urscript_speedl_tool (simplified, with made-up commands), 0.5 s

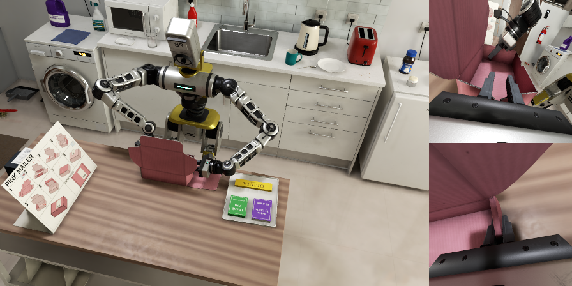R -306 1345 1348, -11 85 -51, -98 0 21, 10. L -94 1303 1338, -95 17 25, 26 0 97, 26. Base. Camera 1373, 2 65 76, 100 -3 0

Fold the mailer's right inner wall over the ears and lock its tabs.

right: speedl(in_tool([0.024, -0.004, -0.036, 0.00, 0.00, 0.00]), a=5)
right: rq_move(234)
left: speedl(in_tool([0.000, 0.000, 0.000, 0.00, 0.00, 0.00]), a=5)
left: rq_move(194)
set_base([0.000, 0.000, 0.000])
